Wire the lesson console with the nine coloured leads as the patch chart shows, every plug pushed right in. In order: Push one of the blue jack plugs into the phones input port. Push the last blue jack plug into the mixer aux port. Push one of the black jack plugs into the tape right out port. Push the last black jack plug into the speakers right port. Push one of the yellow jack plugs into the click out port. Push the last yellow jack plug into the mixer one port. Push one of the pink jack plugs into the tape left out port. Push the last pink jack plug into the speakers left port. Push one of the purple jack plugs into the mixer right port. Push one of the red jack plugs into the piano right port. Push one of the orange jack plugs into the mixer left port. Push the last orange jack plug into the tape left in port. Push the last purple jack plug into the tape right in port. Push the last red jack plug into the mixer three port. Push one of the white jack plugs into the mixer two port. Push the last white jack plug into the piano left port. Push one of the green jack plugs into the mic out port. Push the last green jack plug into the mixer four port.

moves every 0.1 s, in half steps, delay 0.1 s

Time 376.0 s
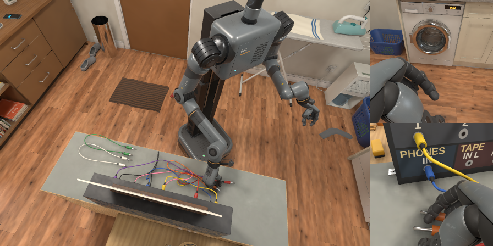C558 R552767315547584472432515429011t517527623i525566625m506544575r487540567e504712426 L678731396498583444403485481012t517473623i525434625m506456575r487460567e638709505

R476500515t500509498i499492498m500500498r500501498
R476500511t501516495i499485495m500500497r500500497
R480500506t502518495i499483494m500500497r500500497
R487498501t500494502i501505502m500500502r500500502
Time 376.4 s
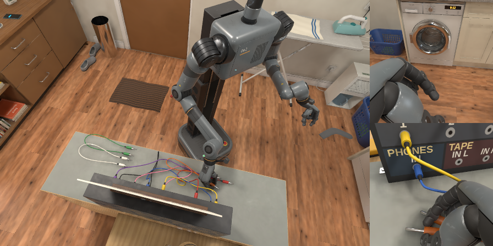C558 R547767318547584472432515429000t516535622i525558623m506544572r487540564e501710430 L678731396498583444403485481012t517473623i525434625m506456575r487460567e638709505

Rt501492502i501507502
Rt501492502i501508502
Rt500497500
hold
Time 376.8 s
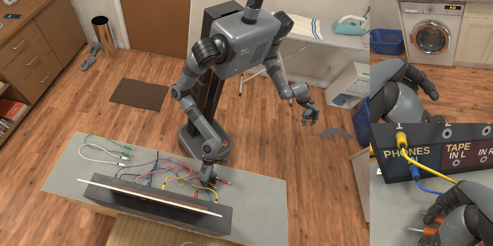C558 R546767319547584472432515429011t517528624i525566625m506544575r487540567e501710430 L678731396498583444403485481012t517473623i525434625m506456575r487460567e638709505

Rt500501500
Rt500501500
Ri500500501
R500496500i500499500
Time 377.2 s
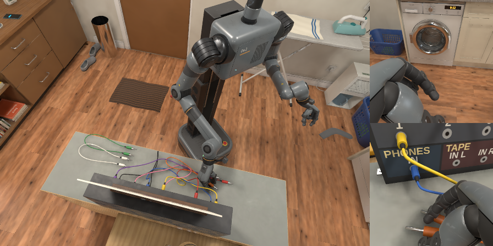C558 R546767318547584472432515429010t517529624i525566626m506544575r487540567e501710430 L678731396498583444403485481012t517473623i525434625m506456575r487460567e638709505

R501486498
R499482502500502500500i500498499
R495482511500508500500
R491490521498512499500
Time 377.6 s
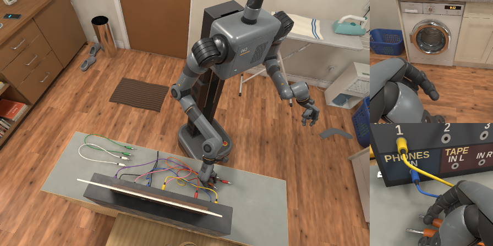C558 R546764319546584471430515430009t517529624i525564625m506544575r487540567e501710432 L677731396498583444403485481012t517473623i525434625m506456575r487460567e638709505

R490498522498512499500e503498525
R491508518498510499500
R494514506
R495518497
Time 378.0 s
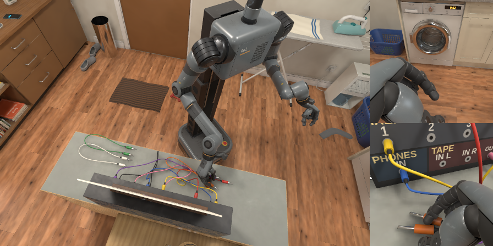C558 R544765323545583467425515435009t517529624i525564625m506544575r487540567e501710436 L678731396498583444403485481012t517473623i525434625m506456575r487460567e638709505

R495516492
R496512495
hold
R500502500
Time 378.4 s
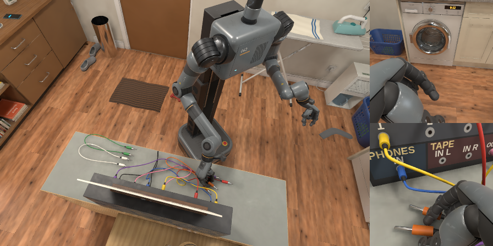C558 R543767322545583467425514435008t517529624i525563625m506544575r487540567e502710435 L678731396498583444403485481012t517473623i525434625m506456575r487460567e638709505

hold
hold
R500504500t500501500
Ri500501500
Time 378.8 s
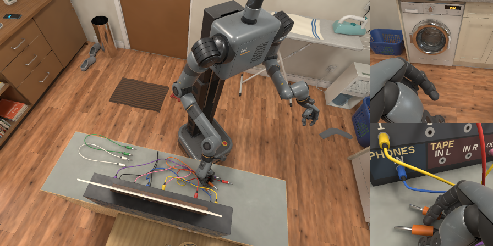C558 R543767322545583467425514435008t517529624i525563625m506544575r487540567e502710435 L678731396498583444403485481012t517473623i525434625m506456575r487460567e638709505

R500506500t500505499i500496499m500500499r500500499
Rt500508498i499494498m500500497r500500497
Rt500509498i499492498
Rt500509498i499493498m500500497r500500497
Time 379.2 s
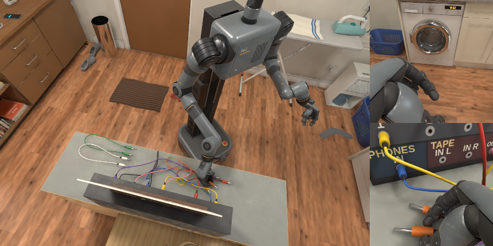C558 R544768322545583467425515435003t517532623i525559623m506544572r487541564e502710435 L678731396498583444403485481012t517473623i525434625m506456575r487460567e638709505

Rm500500497r500500497
Rt500509497i499493498m500500497r500500497
Rm500500497r500500497
Rm500500497r500500497
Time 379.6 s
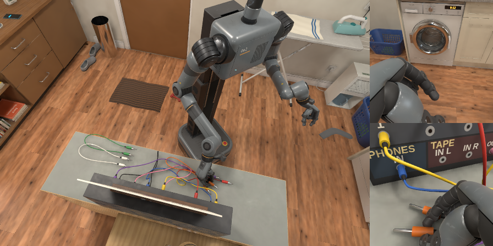C558 R544768322545583467425515435001t517533623i524558624m506544569r487541561e502710435 L678731396498583444403485481012t517473623i525434625m506456575r487460567e638709505

Rt501509498m500500497
Rm500500497r500501497
Rt501511497i499491497m500500497
Rt501513496i499490496m500501498
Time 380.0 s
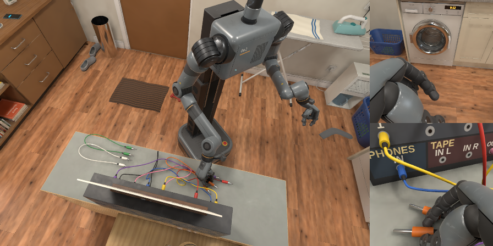C558 R544768322545583467425515435001t517533623i524558624m506544565r487541557e502710435 L678731396498583444403485481012t517473623i525434625m506456575r487460567e638709505

Rt501514496i499489496r500501499
R498502499
Ri499489496
hold
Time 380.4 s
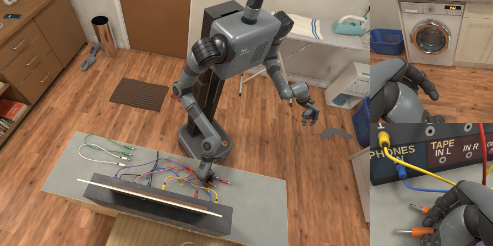C558 R544768321545583467425515435001t516534623i524558624m506545564r486542557e502710435 L678731396498583444403485481012t517473623i525434625m506456575r487460567e638709505

R500500500
R499494502
R497486505500502500500t502510497i499490496m500500499r500501500
R492466509500506500500t503505499i500494498
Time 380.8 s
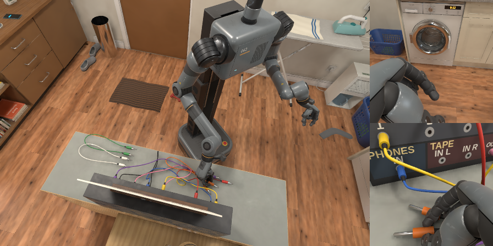C558 R543766322545583467425515436000t515535623i524558624m506545564r486543556e502710436 L677731396498583444403485481012t517473623i525434625m506456575r487460567e638709505

R485448516500508500500t503504499i499496498m500499500e490492520
R478432524500512500500m500500501r500499501e487490527
R469422530500516500500t502506498i499494498e478486531
R459420538500520500500t502507498i500493498e471480534
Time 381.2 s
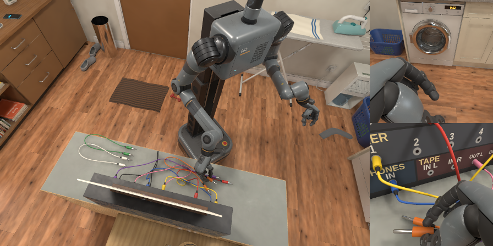C558 R538753327542583463420515442001t517534623i525559624m506545564r487542557e499708441 L678731396498583444403485481012t517473623i525434625m506456575r487460567e638709505

R452422541500520500500t502509497i499491497e470476535
R444426540500524500500t502510497i499490496r500501499e481480537
R436436533499526502500t502511497i499489496m500500499e490484534
R430452517499528502500t502513496i499488495e499492521
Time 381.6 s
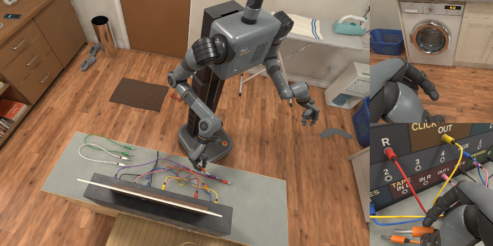C558 R528739334536583457412515455001t516534623i525558624m506545564r486543557e495704447 L677731396498583444403485481012t517473623i525434625m506456575r487460567e638709505

R423466501500528500500e503498507
R422474492500526500500t503513496e502502497
R421476490500526500500t503508498i499492498e501504491
R419472496502526501500t503504499i500496499e500502493
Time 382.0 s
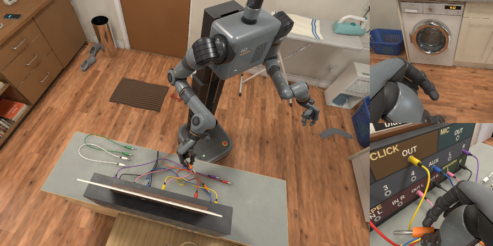C558 R509731333526583450404515475001t516534623i525558624m506545563r486543556e495703449 L677731396498583444403485481012t517473623i525434625m506456575r487460567e638709505

R419466505502526501500m500500501r500500501e493496496
R413466510499528502500r500499501e481492497
R410474511499528502500e482494498
R421488509499524502500e492498497
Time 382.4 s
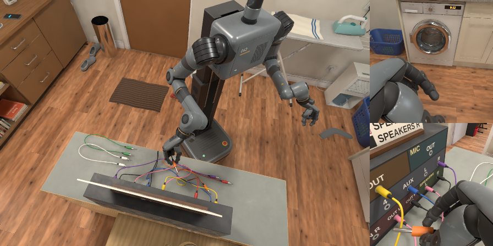C558 R490724334516583446401515495002t517534623i525559624m506545564r487542557e492702449 L678731396498583444403485481012t517473623i525434625m506456575r487460567e638709505

R437498505500520500500e498500496
R466502502502512501500t501505499m500500501
R490500501
Ri500494498
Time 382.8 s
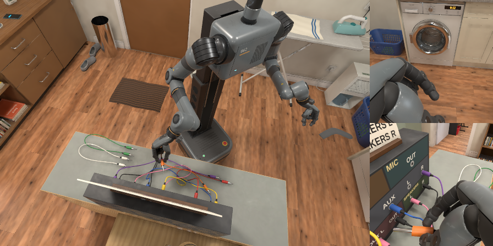C558 R481724335510583445401515504002t517533623i525559624m506545565r487542557e492702448 L677731396498583444403485481012t517473623i525434625m506456575r487460567e638709505

hold
R497502501
R481512500500506500500
R460524500500514500500
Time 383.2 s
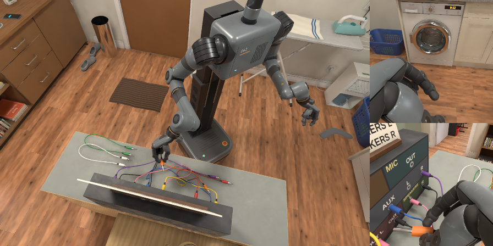C558 R480725335509583445401515506002t517533623i525558624m506545565r487542557e492702448 L678731396498583444403485481012t517473623i525434625m506456575r487460567e638709505

R440534502500520500500
R425540506502526501500e502504489
R419542512502528501500t501507498e499502487
R419540515502530501500e500504488
